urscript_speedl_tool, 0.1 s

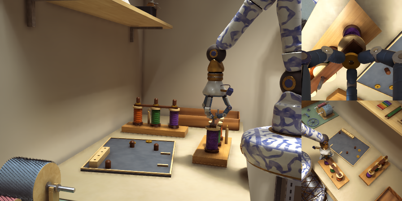R 253 236 1180, 1 100 0, -100 1 8, 24, tips 0 -20 132, 17 10 131, -17 10 132. Base. Camera 1189, 0 14 99, 100 -2 0

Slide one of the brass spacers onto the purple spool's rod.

speedl(in_tool([-0.001, -0.002, 0.004, 0.00, 0.00, 0.00]), a=5)
rq_move(239)
set_thumb([0.000, 0.000, 0.000])
set_index([0.000, 0.000, 0.000])
set_middle([0.000, 0.000, 0.000])
set_base([0.000, 0.000, 0.00])
